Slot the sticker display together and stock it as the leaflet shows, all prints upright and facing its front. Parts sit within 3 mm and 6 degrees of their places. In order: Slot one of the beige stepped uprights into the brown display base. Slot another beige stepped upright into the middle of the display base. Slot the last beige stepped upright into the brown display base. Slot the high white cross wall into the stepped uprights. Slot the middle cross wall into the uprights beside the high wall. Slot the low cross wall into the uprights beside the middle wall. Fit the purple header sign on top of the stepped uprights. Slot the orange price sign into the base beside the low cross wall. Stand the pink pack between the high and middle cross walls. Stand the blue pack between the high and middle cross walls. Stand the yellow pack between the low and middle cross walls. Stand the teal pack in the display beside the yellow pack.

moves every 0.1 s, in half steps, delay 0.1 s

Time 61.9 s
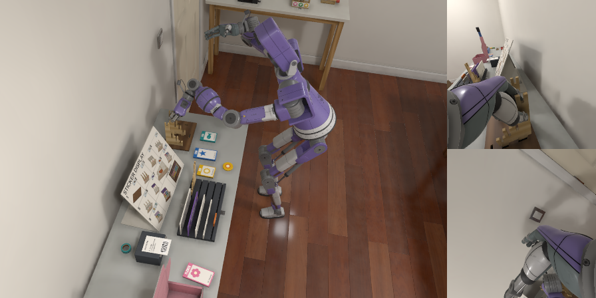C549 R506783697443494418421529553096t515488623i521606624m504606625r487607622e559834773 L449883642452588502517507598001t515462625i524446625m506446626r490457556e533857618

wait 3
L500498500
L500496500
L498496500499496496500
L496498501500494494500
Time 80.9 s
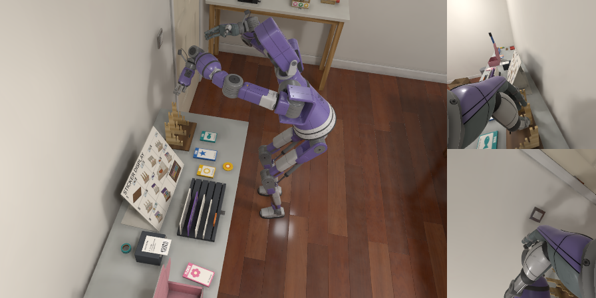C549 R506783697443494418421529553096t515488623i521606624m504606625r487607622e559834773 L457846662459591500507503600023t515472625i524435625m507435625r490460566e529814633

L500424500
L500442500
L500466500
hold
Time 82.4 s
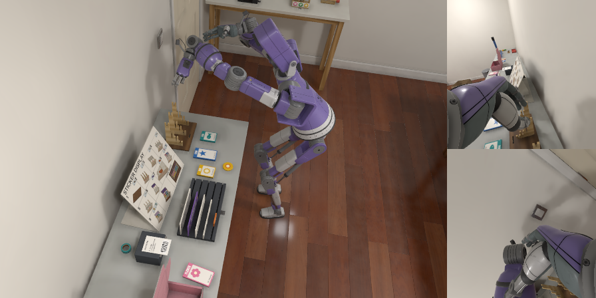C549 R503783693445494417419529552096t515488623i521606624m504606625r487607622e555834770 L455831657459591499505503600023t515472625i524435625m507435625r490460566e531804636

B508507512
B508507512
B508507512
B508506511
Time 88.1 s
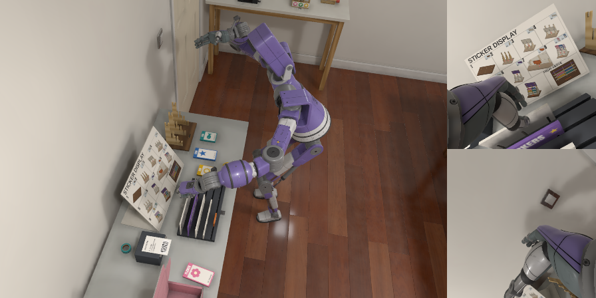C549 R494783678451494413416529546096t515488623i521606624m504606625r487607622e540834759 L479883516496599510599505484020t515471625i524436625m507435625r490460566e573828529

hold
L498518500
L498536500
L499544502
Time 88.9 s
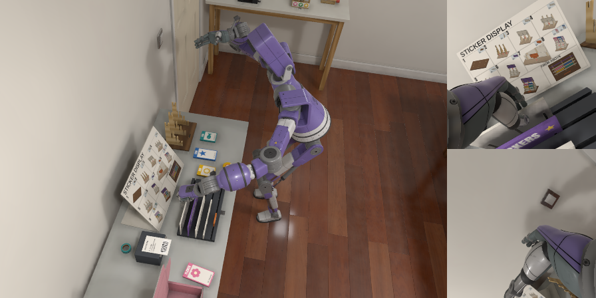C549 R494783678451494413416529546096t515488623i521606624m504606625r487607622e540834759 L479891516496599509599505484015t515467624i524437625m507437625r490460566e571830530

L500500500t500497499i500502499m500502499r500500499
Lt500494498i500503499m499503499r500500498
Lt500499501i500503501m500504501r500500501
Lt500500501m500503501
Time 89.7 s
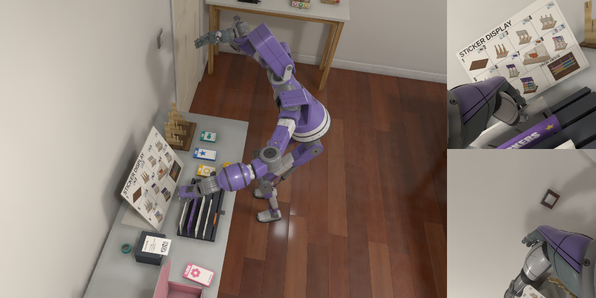C549 R494783678451494413416529545096t515488623i521606624m504606625r487607622e540834759 L479891516496599509598505483004t515463625i524444626m506444626r490460566e571830530

Lt500493498i500502499m500502499
Lt501488496i499503498m500504498r500500498
Lt501483495i498504498m499506498r500500497
Lt501486495i498506497m499506497
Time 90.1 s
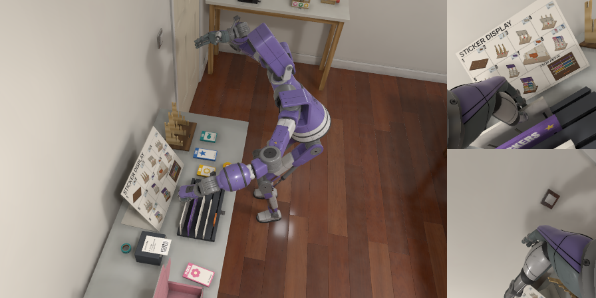C549 R494783678451494413416529546096t515488623i521606624m504606625r487607622e540834759 L479891516496599509598505483002t515462625i524445626m507445626r490460565e571830530

Lt501487496r500500497
Lm500507497r500500497
Lr500500497
L500496500
L500476500i499506498r500499497
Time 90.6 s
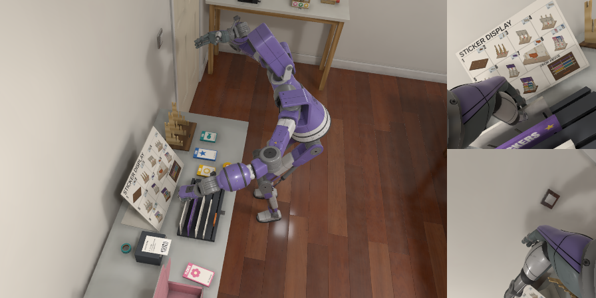C549 R494783678451494413416529546096t515488623i521606624m504606625r487607622e540834759 L479891516496599509598505483001t515461625i523445625m506445626r490460561e571830530

L498456509
L495454536
L490462566m499507496r500499498
L488468590
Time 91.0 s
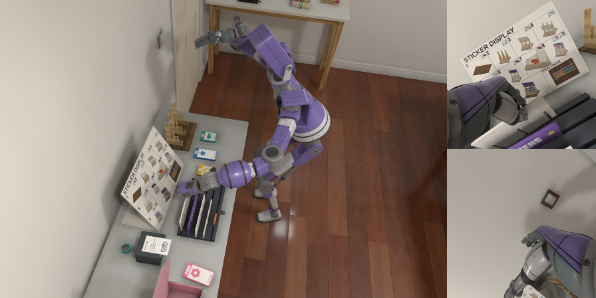C549 R494783678451494413416529545096t515488623i521606624m504606625r487607622e540834759 L478885519496599510598505483002t515461625i524445625m507445626r490459558e573828530

L486470599500498500500e501478498
L485472605r499499499
L485470605
L486470607
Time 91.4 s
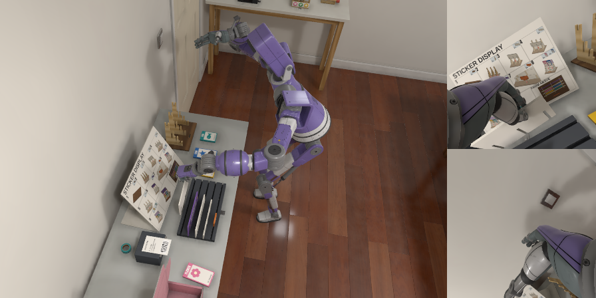C549 R494784678451494413416529545096t515488623i521606624m504606625r487607622e540834759 L475878539496600509599505484001t515461625i524445625m506445625r490458556e574824529

L485472603
L485472605e469480514
L485472603e465478517
L486470607e456478523
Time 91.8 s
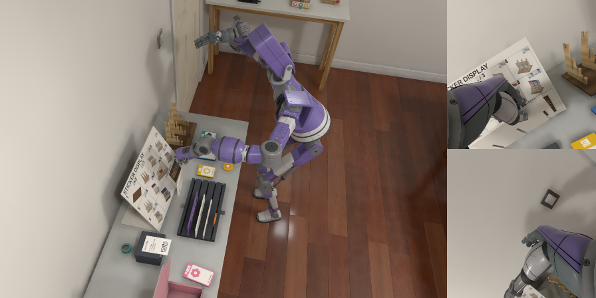C549 R494783678451494413416529546096t515488623i521606624m504606625r487607622e540834759 L472873560496600509599505484001t515461625i524445625m506445625r489457556e569821531

L485472603e455482526
L485470603e450480531
L487472602500498500500e449480536
L485470603e448478540
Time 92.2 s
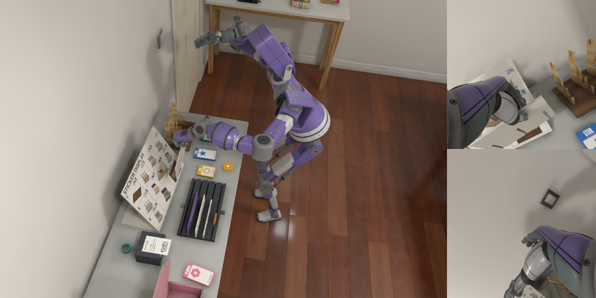C549 R494784678451494413416529546096t515488623i521606624m504606625r487607622e540834759 L468867583496600509599505484001t515461625i524445625m506445625r489457556e559816536

L485470603e444478547
L485470603e447476551
L486470607e443476560
L485478605e446480563
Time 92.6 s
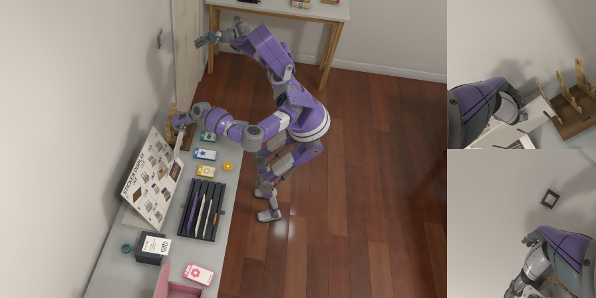C549 R494783678451494413416529546096t515488623i521606624m504606625r487607622e540834759 L465860604496599509599505485001t515461625i524445625m506445625r489457556e548812546

L485482605e447480569
L486490607
L486498607500498502500
L484512607
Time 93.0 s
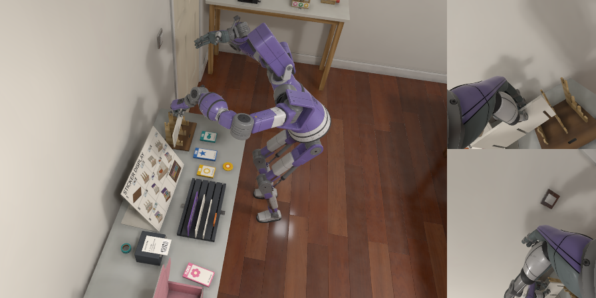C549 R494783678451494413416529546096t515488623i521606624m504606625r487607622e540834759 L462856626496600509599505485001t515461625i524445625m506445625r489457556e537808560

L486520599e461504580
L488526583e469504572
L491522564
L495514536
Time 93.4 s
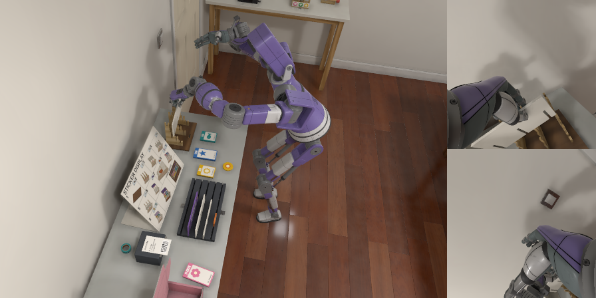C549 R494784678451494413416529546096t515488623i521606624m504606625r487607622e540834759 L458860647496599509599505486001t515461625i524445625m506445625r489457556e528808576

L498506515
hold
hold
hold
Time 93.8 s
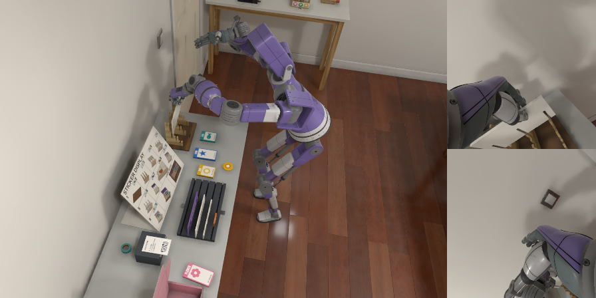C549 R494783678451494413416529545096t515488623i521606624m504606625r487607622e540834759 L458862652496599509599506486001t515461625i524445625m506445625r489457556e526810580

L499496502498500499500
L495496505494500500500
L490504509488502501500
L486518512484504502500
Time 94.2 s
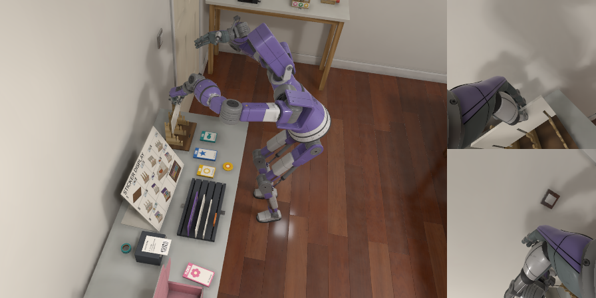C549 R494783678451494413416529546096t515488623i521606624m504606625r487607622e540834759 L457862652496600507599505485001t515461625i524445625m506445625r489457556e526809582

L490520511488504501500
L497514505
L500508498
L501510498
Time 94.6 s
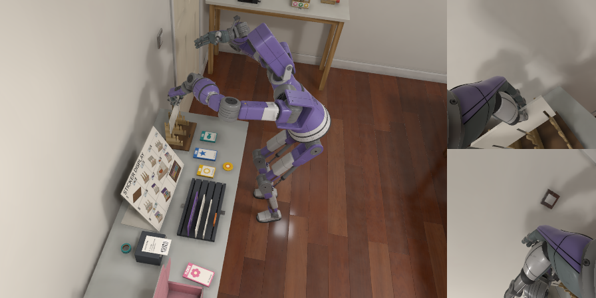C549 R494783678451494413416529546096t515488623i521606624m504606625r487607622e540834759 L455865653496600500598504483001t515461625i524445625m506445625r489457556e525810587

L500526500
L500544502
L500550502
L500544500e497514505
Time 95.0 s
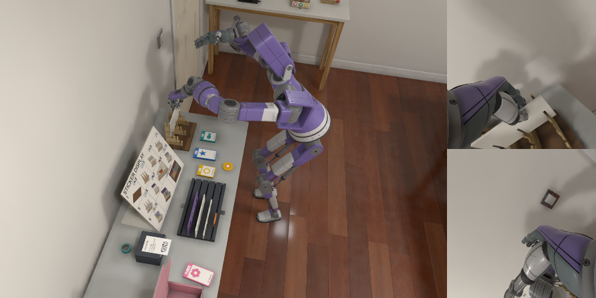C549 R494783678451494413416529546096t515488623i521606624m504606625r487607622e540834759 L455872653496600500598504483001t515461625i524445625m506445625r489457556e524813587

L500526500e499508502
L500510500e499502502
L502504500e500500500
Le500498500
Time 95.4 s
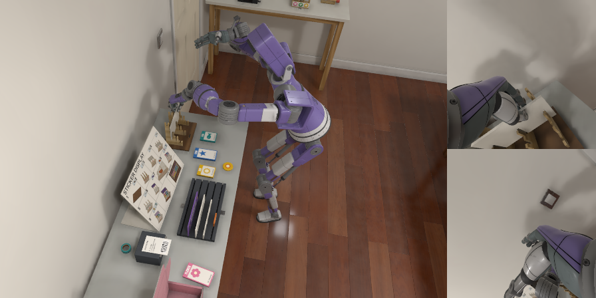C549 R494784678451494413416529546096t515488623i521606624m504606625r487607622e540834759 L455877653496600500598504483001t515461625i524445625m506445625r489457556e524816587

Lm500508496
hold
hold
hold
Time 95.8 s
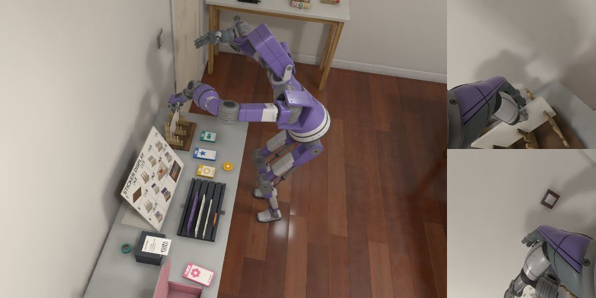C549 R494783678451494413416529546096t515488623i521606624m504606625r487607622e540834759 L455876653496600500598504483001t515461625i524445625m507445625r489457556e524815587

L500498498498500500500
L501498498496500501500
L501498498497500503500
hold
hold
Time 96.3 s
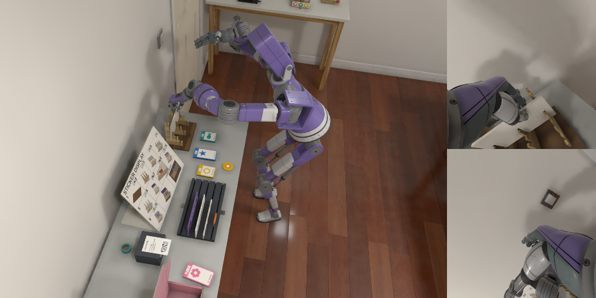C549 R494783678451494413416529545096t515488623i521606624m504606625r487607622e540834759 L456876653494600498598505483001t515461625i524445625m507445625r489457556e524815587

L500500500
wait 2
L500506500
L500512500500500498500
L500514500
L498510500i499505499
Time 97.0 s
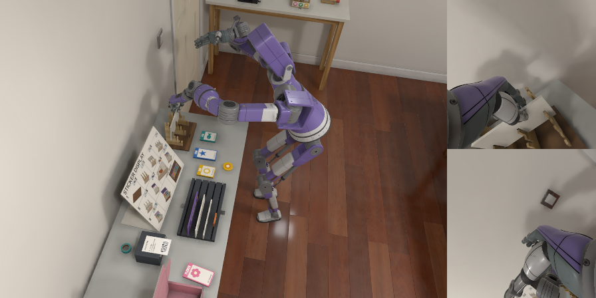C549 R494783678451494413416529545096t515488623i521606624m504606625r487607622e540834759 L456878653495600498598505483001t515461625i524445625m507445625r489457556e524816587

L500506500498500500500
L500504500
hold
hold
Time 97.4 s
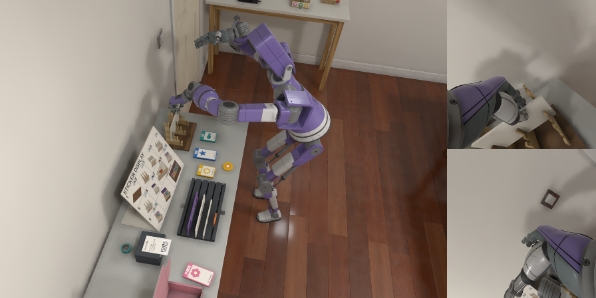C549 R494783678451494413416529546096t515488623i521606624m504606625r487607622e540834759 L456879653495600498598504483001t515461625i524445626m507445625r489457556e523817588

hold
L500512500
L502526500
L502534500502500500500
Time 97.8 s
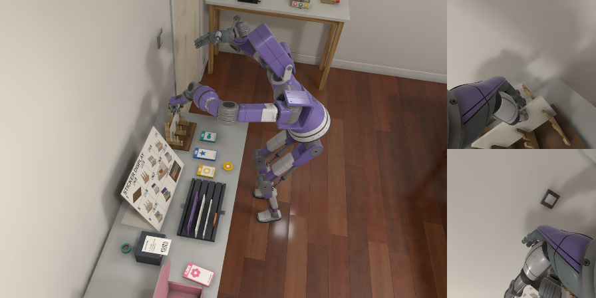C549 R494783678451494413416529545096t515488623i521606624m504606625r487607622e540834759 L455881653495600498598505483001t515461625i524445626m507445625r489457556e523817588

L501528498
L500516498
L500508500
hold
